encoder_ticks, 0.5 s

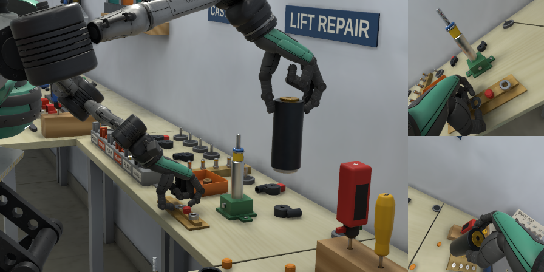R joints 114 48 -89 93 78 -72 38, 609 -180 325, 1 -1 -100, 99 17 1, 44, tips 15 17 124, 23 76 126, 6 77 125, -10 43 56, -22 41 51. L joints 34 53 -61 128 6 -86 93, 422 163 9, 9 -7 -99, -91 -41 -5, 20, tips 17 -23 107, 17 -71 108, 6 -44 74, -10 -41 66, -22 -39 59. Torso joints 223. Camera 444 -1297 535, 2 97 -23, 100 -1 2
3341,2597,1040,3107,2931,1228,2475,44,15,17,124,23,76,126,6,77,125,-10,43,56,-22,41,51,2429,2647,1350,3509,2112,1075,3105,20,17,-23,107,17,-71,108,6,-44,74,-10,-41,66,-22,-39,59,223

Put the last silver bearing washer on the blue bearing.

3343,2597,1041,3108,2931,1226,2475,29,17,42,118,22,65,124,6,63,120,-10,44,56,-21,41,52,2428,2648,1349,3510,2109,1074,3107,13,18,-27,107,18,-64,108,6,-44,73,-10,-41,66,-21,-39,59,223
